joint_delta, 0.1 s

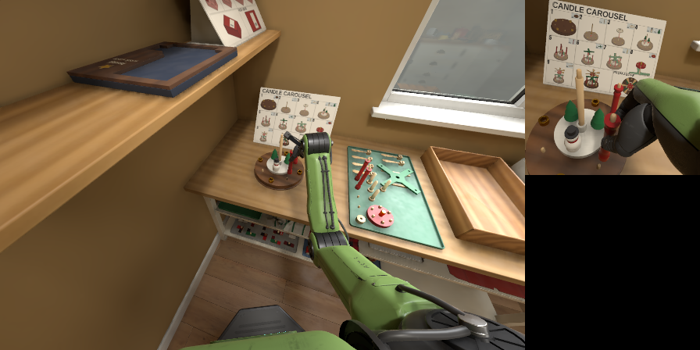R joints 34 5 97 -88 42, 658 -182 162, 24 33 -91, 82 -57 1, 4, tips 15 33 125, 16 60 126, 6 44 66, -10 41 60. Torso joints 668. Base. Camera 129 -7 642, 68 -6 -73, -9 -100 0

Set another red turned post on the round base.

R501497499500497496t501506498i501494499m500500500
